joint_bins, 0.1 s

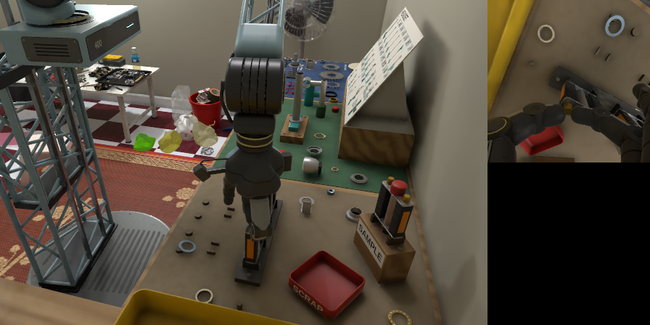R joints -6 75 -64 102 80 62 161, 591 -395 884, 0 0 -100, -32 95 0, 6, tips 0 -16 158, 30 95 176, 0 13 160, -30 94 176. Torso joints 621. Base. Camera 634 -916 1359, -10 84 -54, 99 12 0

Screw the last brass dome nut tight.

129 126 130 128 126 126 101 7 128 126 129 128 128 128 128 130 129 128 128 128 128 128 128 128
